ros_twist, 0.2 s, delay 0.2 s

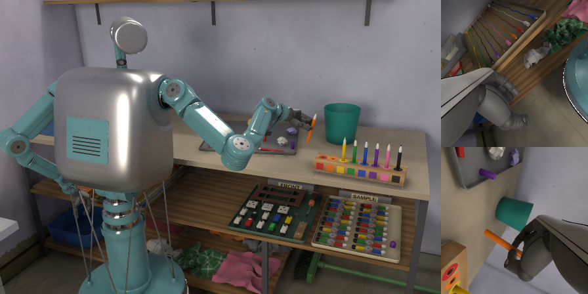R 406 -660 900, 5 -89 -45, 100 5 1, 0, tips 18 35 106, 19 55 108, 6 45 63. L 111 323 479, -26 0 -97, -97 0 26, 46, tips 15 -16 124, 21 -77 125, 4 -77 125. Base. Camera -1123 -945 1456, 84 38 -38, 40 -92 -4

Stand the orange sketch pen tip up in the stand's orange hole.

right_twist: {linear: {x: -0.103, y: -0.164, z: -0.003}, angular: {x: -0.38, y: 0.02, z: -0.07}}
right_gripper: {position: 0.000}
right_thumb: {thumb_x: 0.000, thumb_y: 0.000, thumb_z: 0.000}
right_index: {index_x: 0.000, index_y: 0.000, index_z: 0.000}
right_middle: {middle_x: 0.000, middle_y: 0.000, middle_z: 0.000}
left_twist: {linear: {x: 0.000, y: 0.000, z: 0.000}, angular: {x: 0.00, y: 0.00, z: 0.00}}
left_gripper: {position: 0.046}
left_thumb: {thumb_x: 0.000, thumb_y: 0.000, thumb_z: 0.000}
left_index: {index_x: 0.000, index_y: 0.000, index_z: 0.000}
left_middle: {middle_x: 0.000, middle_y: 0.000, middle_z: 0.000}
cmd_vel: {linear: {x: 0.000, y: 0.000}, angular: {z: 0.00}}
